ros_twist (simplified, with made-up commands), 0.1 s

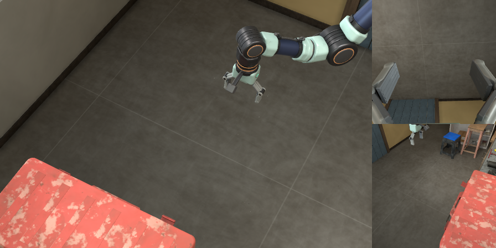R 342 -330 255, 0 0 -100, 0 -100 0, 96. Base. Camera 1436 57 1667, -52 -28 -81, -50 87 2

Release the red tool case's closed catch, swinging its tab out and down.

twist: {linear: {x: 0.000, y: 0.000, z: 0.000}, angular: {x: 0.00, y: 0.00, z: 0.00}}
gripper: {position: 0.096}
cmd_vel: {linear: {x: 0.068, y: -0.021}, angular: {z: -0.04}}
